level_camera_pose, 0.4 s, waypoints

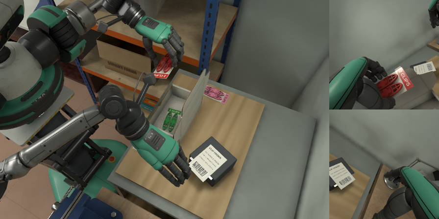R -13 590 239, 1 100 -1, 86 -1 -52, 96, tips 15 -12 123, 21 106 124, 4 106 125, -13 107 122, -28 104 102. L -10 549 534, 30 93 -21, -82 36 44, 51, tips 15 -11 125, 21 -77 126, 4 -77 125, -13 -77 122, -28 -74 109. Base. Camera 888, -2 83 55, 100 3 0
R497647310501600499586499448096t500500500i500500500m500500500r500500500l500500500 L498637383530593479418536544051t500500500i500500500m500500500r500500500l500500500 B500500500

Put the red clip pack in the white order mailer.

R499649308500600500586500448096 L501639382528594480417535544037t500485499i500511499m500502500r500502500 B503500500
